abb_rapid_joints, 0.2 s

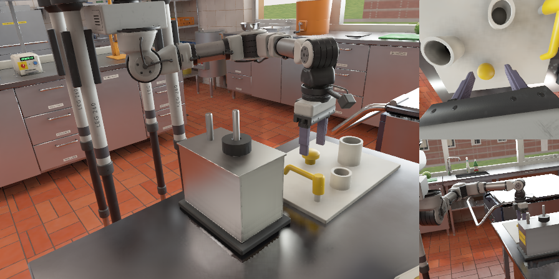R joints -72 94 87 96 86 92 147, 729 215 987, 0 0 -100, 16 -99 0, 67. Torso joints 687. Camera 1186 -376 1330, -77 49 -40, 56 83 -7
MoveAbsJ [-71.6,93.9,87.4,95.6,85.9,92.1,146.7], vmax, fine, tool0;
g_MoveTo 66.8;
Set_torso [687.3];

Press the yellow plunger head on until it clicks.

MoveAbsJ [-72.8,92.5,89.0,96.5,87.4,90.7,147.2], vmax, fine, tool0;
